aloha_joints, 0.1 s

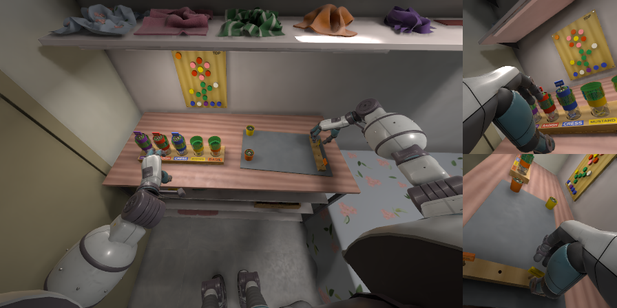R joints 38 54 -18 63 92 -77 -76, 643 -606 85, -1 0 -100, 51 86 -1, 34, tips 22 31 154, 34 84 155, 9 85 155. L joints 1 41 -26 139 -27 -67 71, 514 217 192, 56 0 -83, -80 -26 -54, 80, tips 21 -8 153, 33 -107 154, 9 -108 155. Torso joints 553. Base. Head -8 53. Camera 123 -11 745, 60 -9 -80, -15 -99 0
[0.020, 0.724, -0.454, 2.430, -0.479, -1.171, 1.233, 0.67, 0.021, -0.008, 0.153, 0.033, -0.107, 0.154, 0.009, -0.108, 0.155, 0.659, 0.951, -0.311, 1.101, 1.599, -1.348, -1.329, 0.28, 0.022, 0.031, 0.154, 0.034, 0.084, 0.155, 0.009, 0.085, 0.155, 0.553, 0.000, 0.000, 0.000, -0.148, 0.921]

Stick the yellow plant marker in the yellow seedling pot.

[0.020, 0.724, -0.454, 2.430, -0.479, -1.170, 1.233, 0.67, 0.021, -0.008, 0.153, 0.033, -0.107, 0.154, 0.009, -0.108, 0.155, 0.656, 0.941, -0.313, 1.086, 1.593, -1.338, -1.343, 0.20, 0.022, 0.035, 0.154, 0.034, 0.078, 0.155, 0.009, 0.080, 0.154, 0.553, 0.000, 0.000, 0.000, -0.147, 0.921]
